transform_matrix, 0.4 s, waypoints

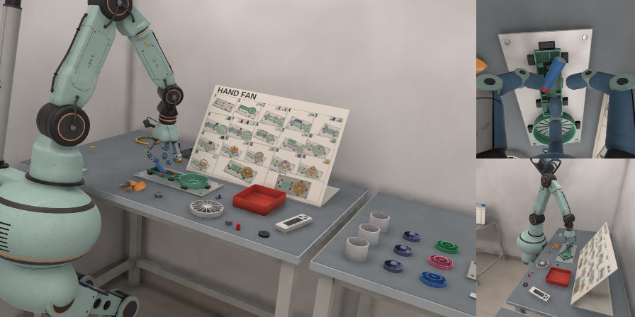R 322 -96 53, 6 10 -99, 84 -54 -1, 31, tips 0 -24 132, 20 12 132, -21 12 132. Base. Camera -1092 -1137 646, 84 44 -30, 49 -87 9
matrix: 0.541 0.839 0.057 0.322 0.833 -0.544 0.103 -0.096 0.117 -0.008 -0.993 0.053; gripper: 0.031; thumb: 0.000 -0.024 0.132; index: 0.020 0.012 0.132; middle: -0.021 0.012 0.132
base: 0.000 0.000 0.000

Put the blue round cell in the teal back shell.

matrix: 0.464 0.884 0.062 0.325 0.875 -0.468 0.126 -0.093 0.140 -0.004 -0.990 0.050; gripper: 0.032; index: 0.021 0.012 0.132
